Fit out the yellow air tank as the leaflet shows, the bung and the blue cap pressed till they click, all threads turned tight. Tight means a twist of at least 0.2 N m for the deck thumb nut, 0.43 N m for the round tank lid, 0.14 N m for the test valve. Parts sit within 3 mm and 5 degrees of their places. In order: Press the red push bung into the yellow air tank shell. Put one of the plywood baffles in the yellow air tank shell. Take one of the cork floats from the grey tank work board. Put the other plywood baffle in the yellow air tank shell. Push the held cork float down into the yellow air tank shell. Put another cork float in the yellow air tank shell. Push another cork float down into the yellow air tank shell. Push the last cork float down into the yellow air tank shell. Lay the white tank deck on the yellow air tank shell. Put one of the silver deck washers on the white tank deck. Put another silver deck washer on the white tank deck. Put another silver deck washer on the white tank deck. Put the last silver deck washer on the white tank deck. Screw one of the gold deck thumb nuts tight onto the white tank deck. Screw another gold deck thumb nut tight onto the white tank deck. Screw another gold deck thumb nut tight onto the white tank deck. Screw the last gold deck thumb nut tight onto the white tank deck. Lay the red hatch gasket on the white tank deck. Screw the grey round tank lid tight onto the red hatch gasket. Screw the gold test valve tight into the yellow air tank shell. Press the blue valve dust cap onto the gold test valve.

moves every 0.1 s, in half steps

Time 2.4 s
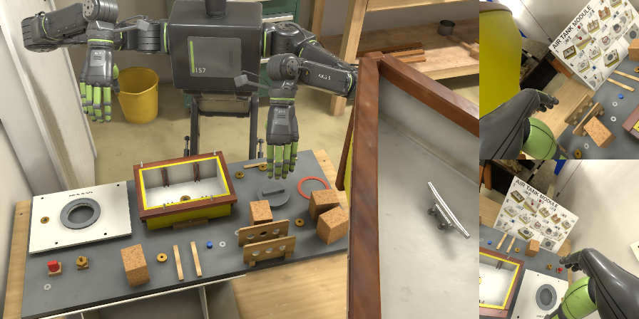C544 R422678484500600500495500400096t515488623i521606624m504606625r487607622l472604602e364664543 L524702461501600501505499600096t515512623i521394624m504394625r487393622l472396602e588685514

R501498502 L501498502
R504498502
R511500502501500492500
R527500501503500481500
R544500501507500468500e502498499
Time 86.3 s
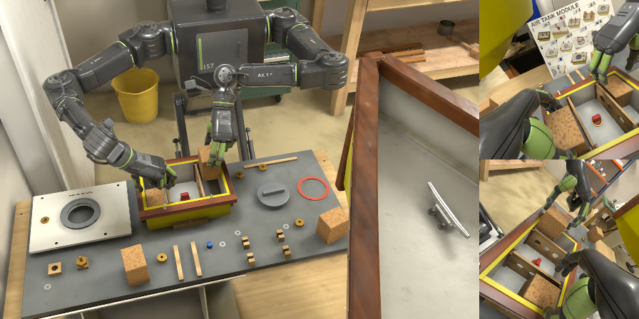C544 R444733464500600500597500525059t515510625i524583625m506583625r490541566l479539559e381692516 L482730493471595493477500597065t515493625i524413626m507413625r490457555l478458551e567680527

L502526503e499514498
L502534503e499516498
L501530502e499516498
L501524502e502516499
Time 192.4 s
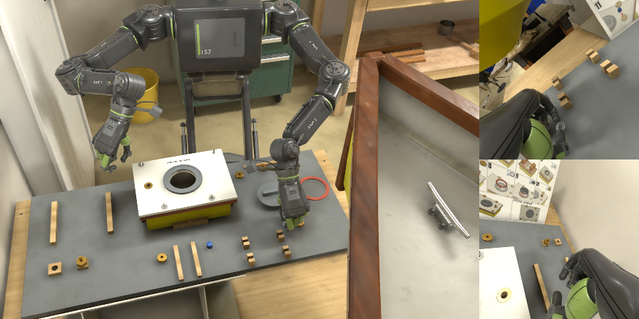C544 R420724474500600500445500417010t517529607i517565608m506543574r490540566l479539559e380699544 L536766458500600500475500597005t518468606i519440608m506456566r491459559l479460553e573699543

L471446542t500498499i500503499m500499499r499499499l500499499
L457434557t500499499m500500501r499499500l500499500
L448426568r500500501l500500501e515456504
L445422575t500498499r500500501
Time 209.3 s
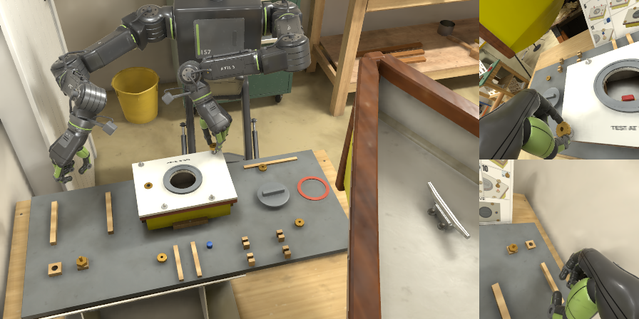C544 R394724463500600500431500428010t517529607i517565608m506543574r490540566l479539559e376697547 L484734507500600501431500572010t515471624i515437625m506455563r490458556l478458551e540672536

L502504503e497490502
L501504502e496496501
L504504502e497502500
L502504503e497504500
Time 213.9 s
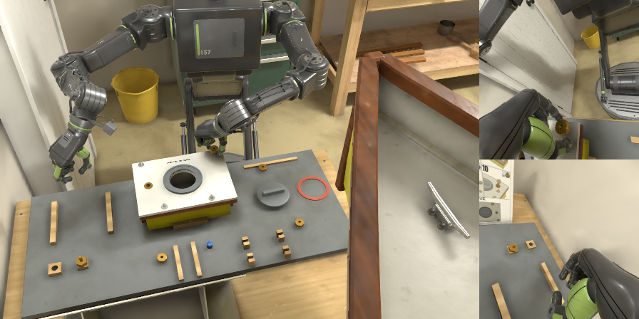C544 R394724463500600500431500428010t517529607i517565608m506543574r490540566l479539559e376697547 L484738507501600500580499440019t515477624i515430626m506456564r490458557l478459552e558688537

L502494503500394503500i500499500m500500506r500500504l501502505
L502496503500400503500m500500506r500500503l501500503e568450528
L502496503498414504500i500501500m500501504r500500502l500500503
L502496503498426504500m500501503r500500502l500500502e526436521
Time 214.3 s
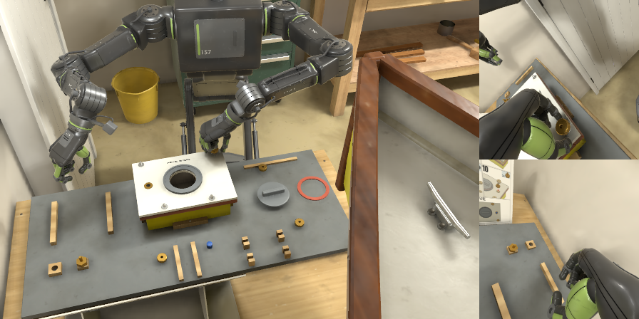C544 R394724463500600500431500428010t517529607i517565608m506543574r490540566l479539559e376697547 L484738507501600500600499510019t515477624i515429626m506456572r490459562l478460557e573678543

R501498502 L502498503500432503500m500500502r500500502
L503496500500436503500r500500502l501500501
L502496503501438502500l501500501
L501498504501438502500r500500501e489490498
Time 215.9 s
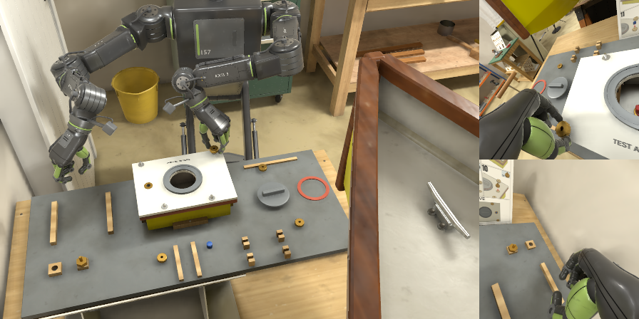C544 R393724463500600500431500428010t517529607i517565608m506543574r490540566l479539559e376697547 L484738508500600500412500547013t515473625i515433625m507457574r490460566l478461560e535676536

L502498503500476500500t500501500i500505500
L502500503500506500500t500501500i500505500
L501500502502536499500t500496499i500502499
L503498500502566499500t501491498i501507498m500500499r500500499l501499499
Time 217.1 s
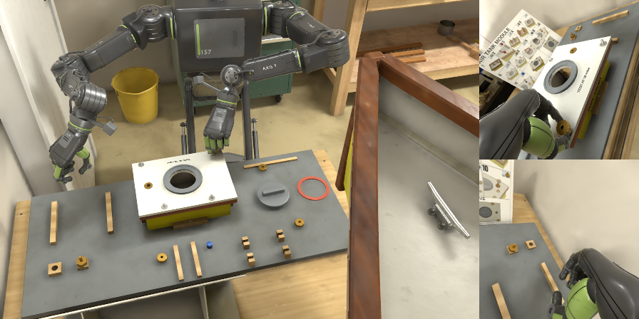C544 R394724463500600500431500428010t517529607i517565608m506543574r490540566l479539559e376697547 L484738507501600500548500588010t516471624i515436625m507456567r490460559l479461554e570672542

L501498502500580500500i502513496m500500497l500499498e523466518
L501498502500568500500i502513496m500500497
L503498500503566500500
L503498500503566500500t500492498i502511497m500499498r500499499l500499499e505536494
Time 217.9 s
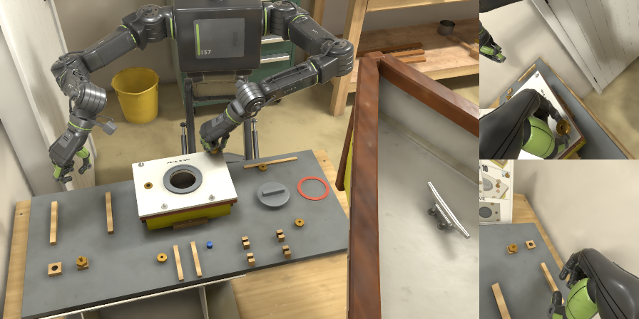C544 R394724463500600500431500428010t517529607i517565608m506543574r490540566l479539559e376697547 L484738507501600500600500499010t516470624i515435625m507455562r490458556l478459551e572682542

L501498504500598500500t499495499i501509498
L501498504500606500500t499496499i501508498m500500501r500499500e408526469
L503500505499610498500t500496499i501507498m500500502r500500501l501500501
L503498505499612498500m500500503r500501502l501501502e381502480
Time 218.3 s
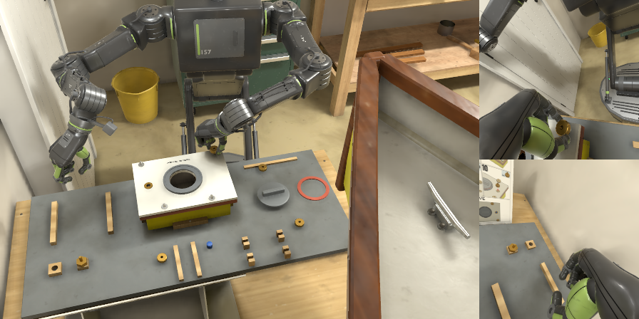C544 R393724463500600500431500428010t517529607i517565608m506543574r490540566l479539559e376697547 L484738507499600500571500429011t514471624i515435625m507455563r490457556l478458551e554688536

L502498503500598497500
L502496503500580497500t500494499i501508498
L505498504499552498500t500496499i501507499
L505498504
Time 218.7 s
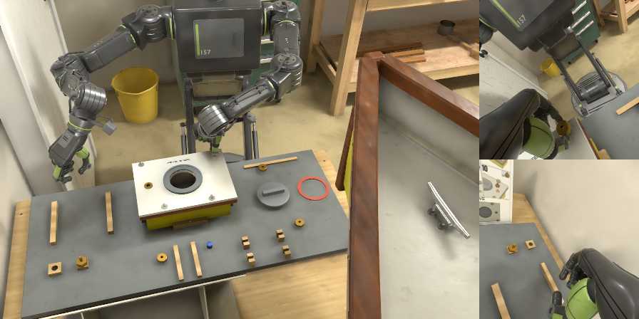C544 R393724463500600500431500428010t517529607i517565608m506543574r490540566l479539559e376697547 L483738507499600501520501402011t515471624i515436625m507455565r490458558l479459553e536687535

L505498504499504498500r500500501
L504498502t500494499i501507498
Lt501493498i501508497r499500500
Lt502492498i502509497m500500499r499500499l500499499
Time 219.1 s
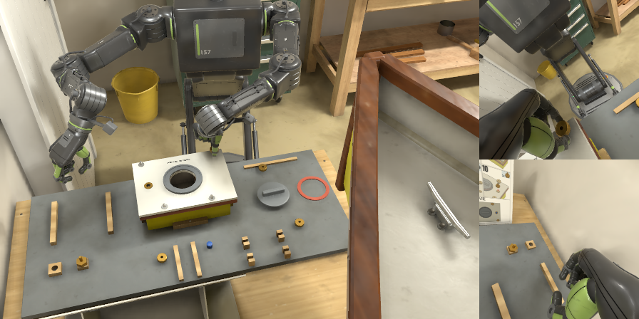C544 R394724463500600500431500428010t517529607i517565608m506543574r490540566l479539559e376697547 L484738507500600500518500402011t514471624i515436625m507455565r490458559l479459553e535687535

L503498500500486500500t501497499i501505499r500500499
L504498502498466501500t500501500i500500501m500500501r501500500l500501500e532498497
L504498502498438501500t499503500i499498500m500500501l500501501
L504498499498412501500t500505500i500496500e590502503
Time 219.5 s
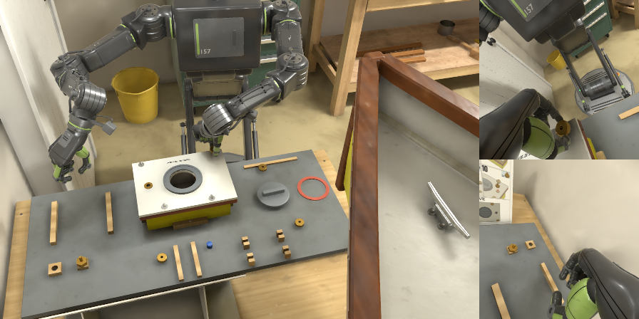C544 R393724463500600500431500428010t517529607i517565608m506543574r490540566l479539559e376696547 L484738507500600499541499409013t514472624i515434626m507455565r491458558l478460553e543687535

L503500500500396503500i500496499
L504496502500388503500i500497500e614494523
L502496503498390504500i500498500r500500501
L501496502498396504500t501500500i500499500m500501504r500501504l501501502e581462529
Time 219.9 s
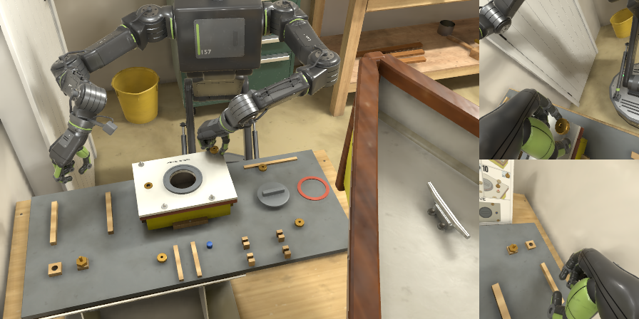C544 R394724463500600500431500428010t517529607i517565608m506543574r490540566l479539559e376697547 L485738507502600499594498465019t514476624i515430626m507455565r491458559l478459553e565686539

L500496503499406506500m499501506r499501505l501502503e558440528
L501494504499420506500i500501500m499500506r499501505l501502503
L502496503500430503500m500500505r500501503l500501502
L504498502500436503500m500500502r500500502l500500502e499428516
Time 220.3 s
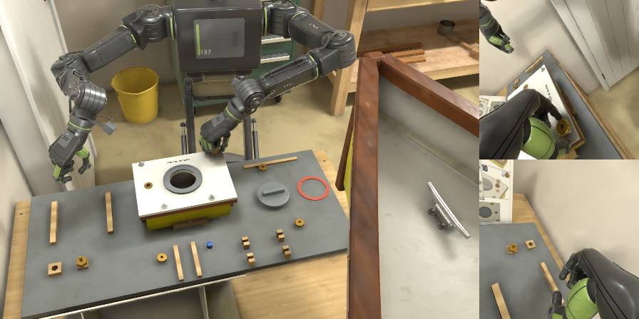C544 R393724463500600500431500428010t517529607i517565608m506543574r490540566l479539559e376697547 L484738507501600500596499527018t515476624i515429626m506456572r490460564l479462557e573672544

L502498503500438503500m500500502r500500502
L501496504500440503500l500500502e483456507
L501498504501440502500e496500498
L502498503501438502500l500499501e501540487
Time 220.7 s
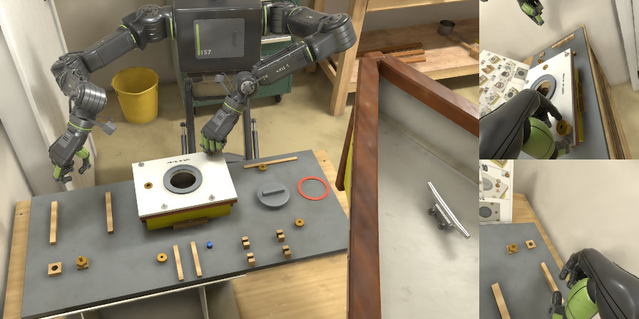C544 R393724463500600500431500428010t517529607i517565608m506543574r490540566l479539559e376697547 L484738507500600500575500566018t515476624i515430626m506456574r490460566l478462559e571663545

L504498502498422501500e485550479
L501498502498406501500
L498496504498394501500
L498498504498388501500
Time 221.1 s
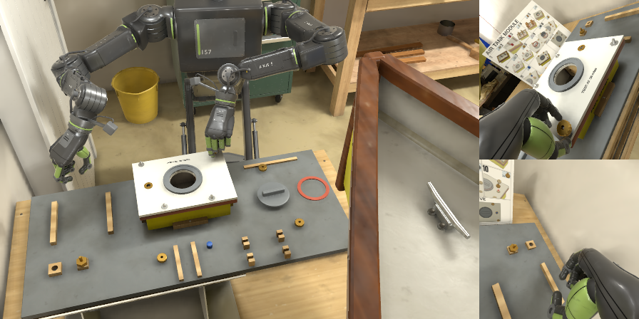C544 R394724463500600500431500428010t517529607i517565608m506543574r490540566l479539559e376697547 L485738507500600500518500598018t515476624i515430626m506456574r490460566l478461559e563669540

L500498503498386501500e396500477
L502498503500386500500
L502498503500390500500
L502498506500394500500t500498501i500504500e417542489
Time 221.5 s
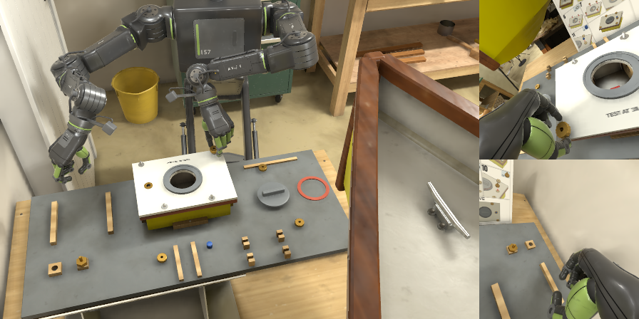C544 R393724463500600500431500428010t517529607i517565608m506543574r490540566l479539559e376697547 L484738507499600499439500579018t515476624i515430626m506456574r490460566l478461559e543672536

L502498506500412500500t500496501i500505500
L501500504500436500500t500496500i500506500
L501500504500462500500t500494500i500506500
L502498503500482500500t500499500i500506500
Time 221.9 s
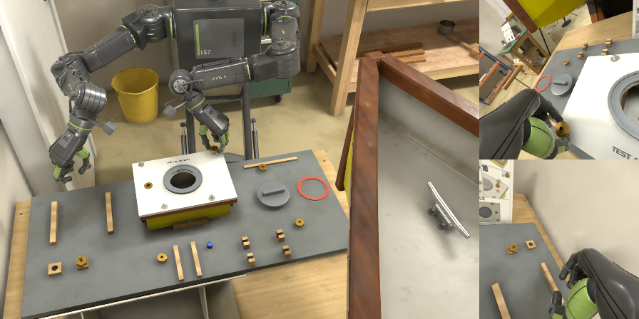C544 R393724463500600500431500428010t517529607i517565608m506543574r490540566l479539559e376697547 L484738507500600499408501540012t514473625i515435626m506456574r490460566l478461559e533678536

L502498503500512500500t501498499i501503499
L502500503502540499500t501492498i501507498m500500499r500500498l501500499
L503498500502570499500t502487497i502512496m500500497r500500497l501500497e543474502
L503498500502596499500t500486497i502513496r500500497
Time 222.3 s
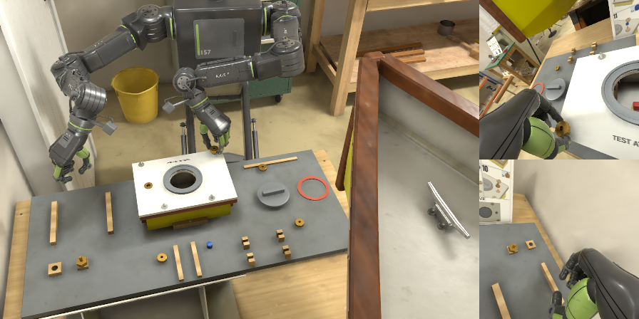C544 R394724463500600500431500428010t517529607i517565608m506543574r490540566l479539559e376697547 L484738507500600500423500563010t516472624i515437626m506456573r490460564l479461558e538675536

L503498500500606500500t500487496m500500497r500500497l501500497e579470508
L503498500500608500500m500500497r500500497
L503498500502610499500m500500497r500500497l500500498
L503498500502610499500m500500497r500500497l500500498e594500523
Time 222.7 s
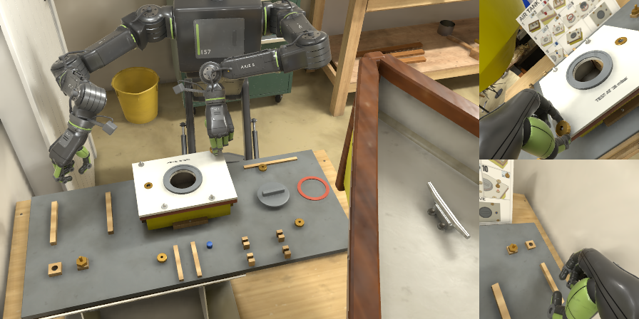C544 R394724463500600500431500428010t517529607i517565608m506543574r490540566l479539559e376697547 L484738507500600500492500600010t516471624i516437626m506456569r490460561l479461555e557671538

L503498500500606500500
L504498502500598500500m500500497r500499497l500499498
L504500502500590500500e551504521
L503500500501580502500t499489497m500500497
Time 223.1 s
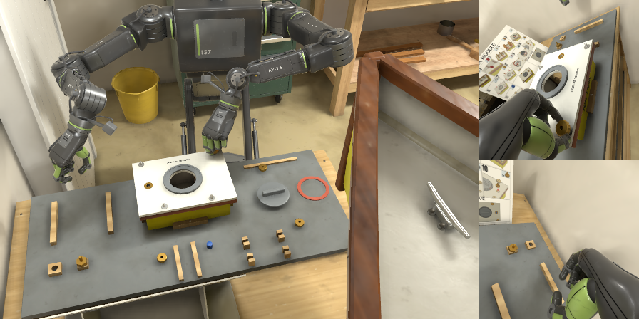C544 R394724463500600500431500428010t517529607i517565608m506543574r490540566l479539559e376697547 L484738507501600499563500578009t516470624i516436626m507456566r490459558l479460552e572672543

L503498500501572502500m500500497r500499499l500499499
L503498500502568499500
L503498500502568499500
L503498500503568500500m500499500r499499499l500499499e493542490
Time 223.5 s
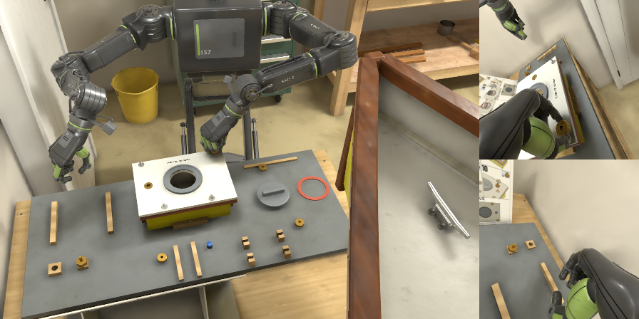C544 R393724463500600500431500428010t517529607i517565608m506543574r490540566l479539559e376697547 L484738507501600499594499535010t516471624i516436626m507456563r490458557l478459551e575676544

L503498500503572500500
L503498500502582499500
L501498502502592499500e444546476
L500498503502600499500
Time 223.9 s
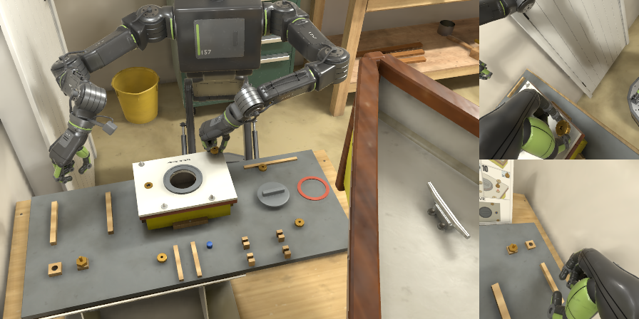C544 R394724463500600500431500428010t517529607i517565608m506543574r490540566l479539559e376697547 L484738507500600499597499476010t516471624i516436626m507455563r490458556l478458551e568686540

L500498503503606498500
L501498504503610498500e385504475
L501498504502610496500t498489497i502514495r500499500
L501496504500592497500
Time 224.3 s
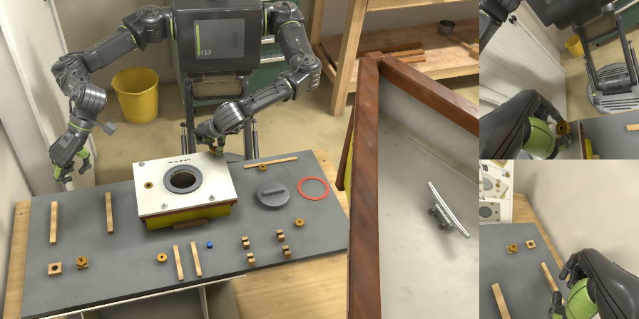C544 R393724463500600500431500428010t517529607i517565608m506543574r490540566l479539559e376697547 L484738507500600499550499413010t516471624i516437625m507455563r490457556l478458551e546688535

L501496504500570497500
L502496503502542499500
hold
hold
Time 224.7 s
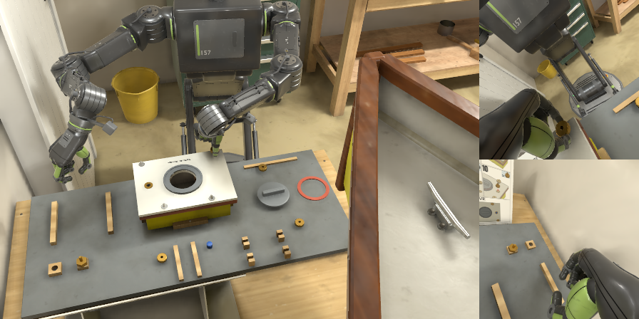C544 R394724463500600500431500428010t517529607i517565608m506543574r490540566l479539559e376697547 L484738507499600500518500402010t515471624i516437625m507455563r490457556l478458551e536688535

L500498503499478498500t499491498i502511497e510496498
L501498502500454500500t500496499i501504499
L501498502500426500500t500501500i499499500
Re502504499 L503498500500404503500t501503500i499497500e598504507
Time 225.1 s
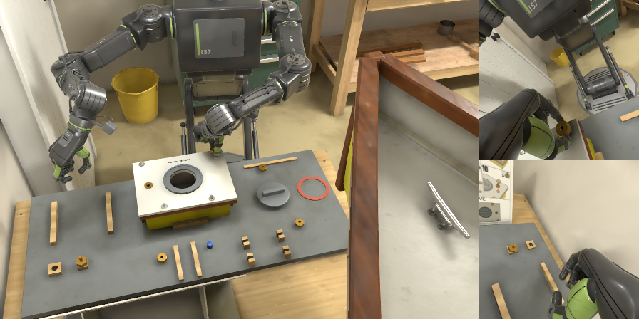C544 R394724463500600500431500428010t517529607i517565608m506543574r490540566l479539559e376697547 L484738507501600499547499412012t515472624i516436625m507455563r490457556l478458551e545689535

L503498500500392503500t501504500i500496500
L504498502500390503500
L502496503500392503500i500498500e593478528
L502496503498398504500m500501505r500500503l500501501e577452530
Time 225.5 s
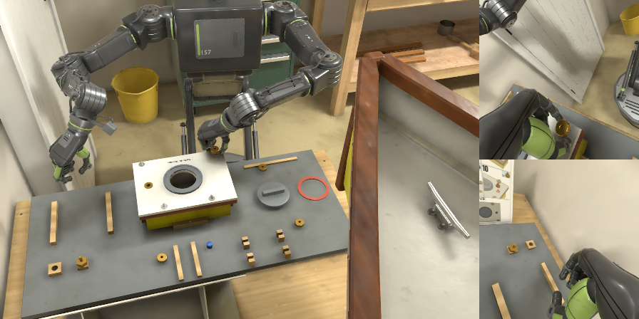C544 R394724463500600500431500428010t517529607i517565608m506543574r490540566l479539559e376697547 L484738507502600499596498473017t515476624i516432625m507455563r490457556l478458551e567686540

L502496503499410506500i500499500m500502507r500502506l501502505
L502496503501424504500i500499500m500502508r500501504l500502504e528442519
L502498503500432503500m500500506r500502505l501502506
L501498502498436501500i499499500m500500502
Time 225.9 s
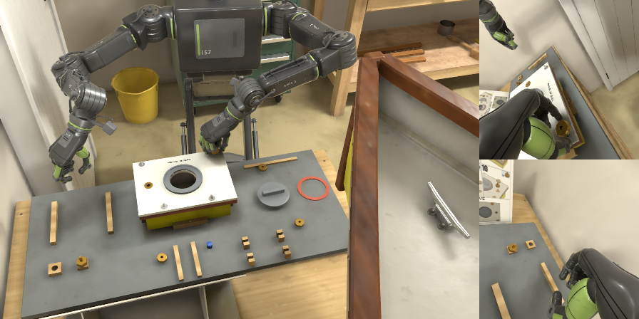C544 R393724463500600500431500428010t517529607i517565608m506543574r490540566l479539559e376697547 L484738507500600499595500532017t515476624i516431625m507457572r490459562l478461556e574673544

L502498503500438503500m500499502r500502503l501500504e490452507
L502498503501438502500r500500502l500500502e494490499
L502498503501436502500r500500502e496528491
L502498503500422500500e486558480
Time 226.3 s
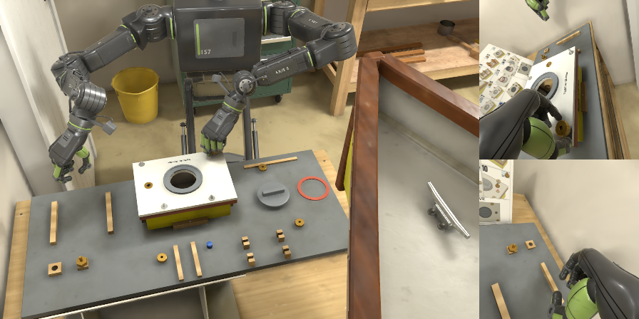C544 R393724463500600500431500428010t517529607i517565608m506543574r490540566l479539559e376697547 L484738507500600500570500572018t515476624i515430625m507456574r490460565l478461560e573670544

L501498502498406501500
L501498502498394501500
L500498503498390501500
L500496503498388501500e395494475
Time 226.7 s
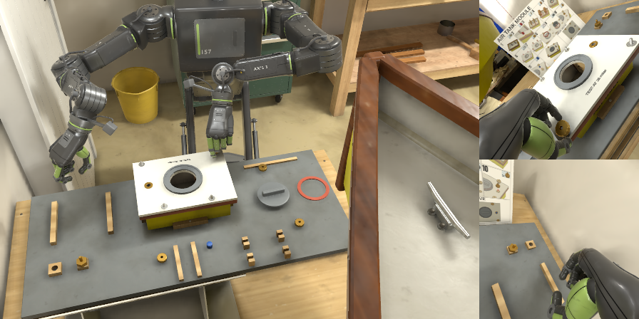C544 R394724463500600500431500428010t517529607i517565608m506543574r490540566l479539559e376697547 L485738507499600500502500600018t515476624i515430625m507456574r490460566l478461560e561675539

L501498504500386500500e393490482
L502498503500386500500
L502498503500392500500i500501500
L502498506500410500500t499496500i500505500
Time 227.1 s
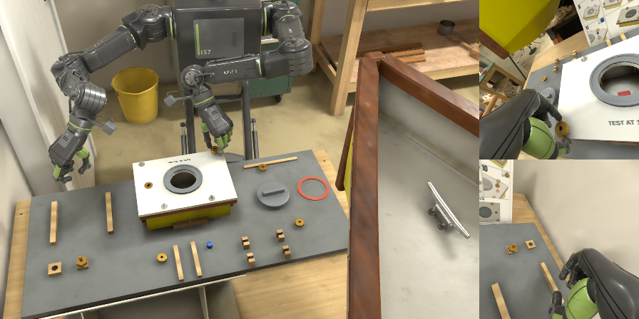C544 R393724463500600500431500428010t517529607i517565608m506543574r490540566l479539559e376697547 L484738507499600499427500569018t515476624i515430625m507456574r490460566l478461560e541677535

L502498506500430500500
L501498504500456500500t500496500i500505500
L502498503502478499500t500496500i500501500
L502498503502506499500t500496500
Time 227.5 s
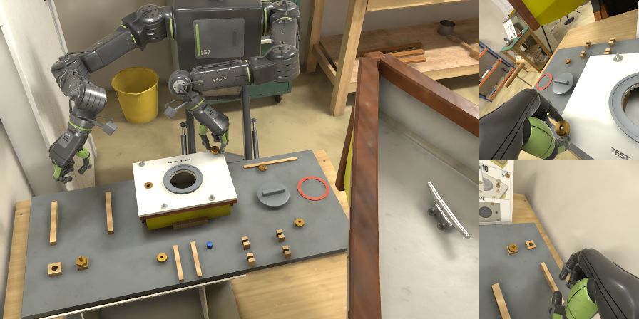C544 R394724463500600500431500428010t517529607i517565608m506543574r490540566l479539559e376697547 L484738507500600500408500538012t515472624i515434626m507456574r490460566l478461560e533680535

L502498503500534500500t501500500i500503499
L503498500500564500500t500496499i501508498m499500499r500500499l501500499e540472501
L503498500500592500500t501493498i502512497m500500497r500500497l501500497e559458505
L503498500500606497500t501491498
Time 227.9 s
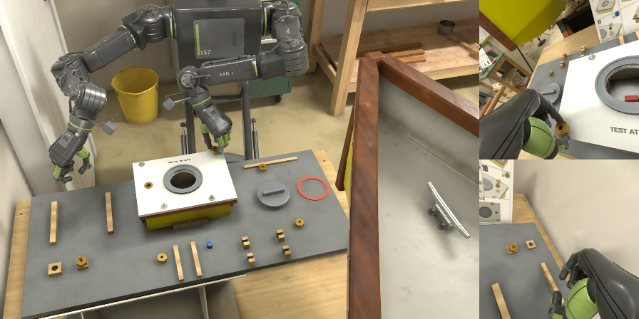C544 R394724463500600500431500428010t517529607i517565608m506543574r490540566l479539559e376697547 L484738507500600500433500574010t516471624i515436625m506456572r490460565l479461558e542675536

L504498502500610497500t500490497i501511497m500500497r500500497l501500497e588478512
L501498502502608499500t499491498i501509498m500500497r500500497l501499497
L501498502502610499500t499490497i501510497m500500497e595500521
L503498500500606500500t500489497i502511497m500500497r500500497l500500498
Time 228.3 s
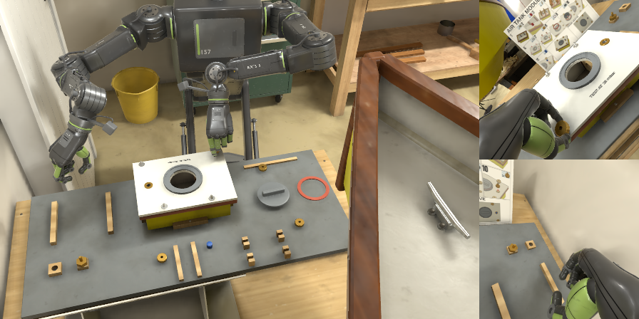C544 R394724463500600500431500428010t517529607i517565608m506543574r490540566l479539559e376697547 L484738507501600500509500600010t516471624i515436625m507456569r490460561l479460555e561672539

L503498500500600500500i502512497m500500497l500500498e576508525
L501498502501592502500m500500497r500499497l500500498
L501500502503582500500m500500497l500499498
L503500500501574502500
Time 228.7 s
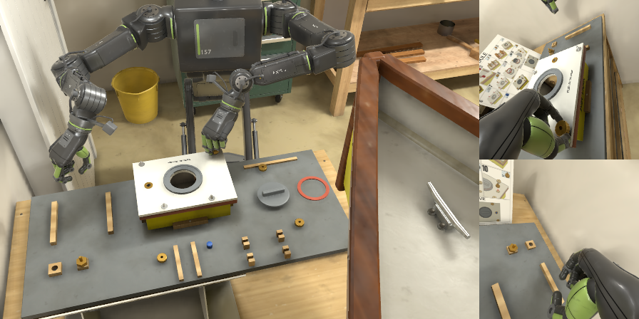C544 R394724463500600500431500428010t517529607i517565608m506543574r490540566l479539559e376697547 L484738507501600500571499571009t516470624i515436625m507456565r490459558l479460552e574674544

L502498499500570500500m500499498r500499499l500499499
L502498499500568500500
L501500502500568500500e493528493
L501498502500570500500t499488497r499499499l500499499
